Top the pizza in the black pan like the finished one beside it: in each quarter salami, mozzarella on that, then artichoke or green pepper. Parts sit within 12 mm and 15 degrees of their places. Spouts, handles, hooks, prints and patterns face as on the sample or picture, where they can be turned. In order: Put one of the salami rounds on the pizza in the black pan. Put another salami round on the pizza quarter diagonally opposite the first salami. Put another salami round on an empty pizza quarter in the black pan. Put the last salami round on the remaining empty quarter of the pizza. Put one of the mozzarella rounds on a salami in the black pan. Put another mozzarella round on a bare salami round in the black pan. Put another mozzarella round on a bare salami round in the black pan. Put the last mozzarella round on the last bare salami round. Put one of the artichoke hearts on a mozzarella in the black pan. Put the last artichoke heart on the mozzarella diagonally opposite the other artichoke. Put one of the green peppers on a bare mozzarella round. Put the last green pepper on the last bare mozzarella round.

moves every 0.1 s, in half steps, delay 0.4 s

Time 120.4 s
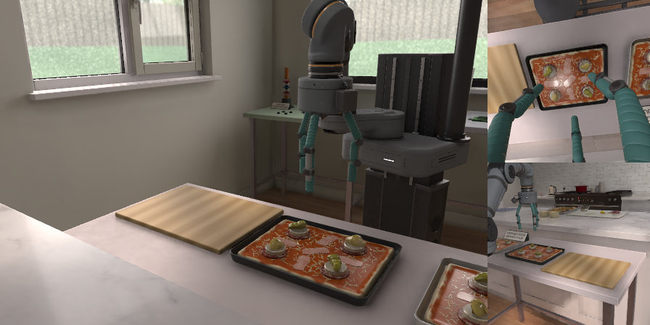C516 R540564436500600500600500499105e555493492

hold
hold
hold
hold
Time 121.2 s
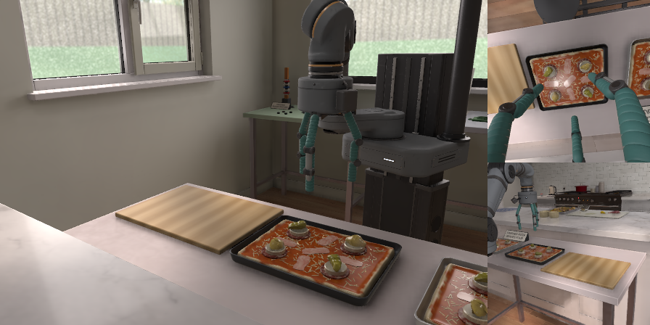C516 R540564436500600500600500499105e555493492

hold
hold
hold
hold
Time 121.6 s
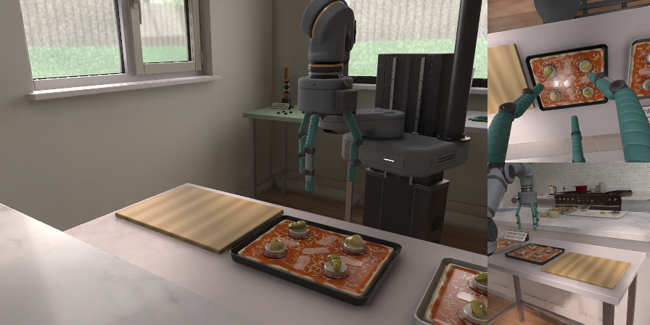C516 R540564436500600500600500499105e555493492

done
